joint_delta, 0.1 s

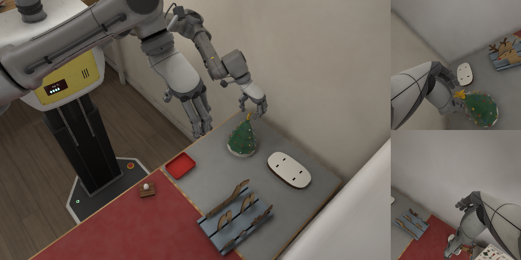R joints 114 29 -64 73 -103 95 -113, 611 105 650, 0 0 -100, 100 0 0, 104, tips 9 -10 133, 25 112 135, 7 113 135, -11 113 131. L joints -8 67 -3 120 38 -65 48, 509 538 243, 0 0 -100, -96 -28 0, 41, tips 14 -22 134, 25 -79 135, 6 -80 135, -11 -79 131. Torso joints 890. Base. Camera 928 -168 1111, -45 43 -78, 67 74 2

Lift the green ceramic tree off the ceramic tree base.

L500479482481475518494492t501496500i500505500m500505500r500505500 B500500500
